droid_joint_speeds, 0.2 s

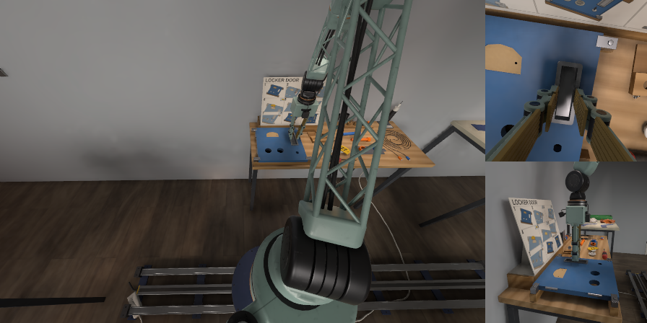R joints 41 44 108 0 28 -15, 587 -490 84, 0 0 -100, -45 -89 0, 30. Torso joints 149. Base. Camera 48 174 774, 56 -30 -77, -47 -88 0

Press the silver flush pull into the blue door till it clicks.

[0.00, 0.00, 0.00, 0.00, 0.00, 0.00, 0.83, 0.000, 0.000, 0.000, 0.00]
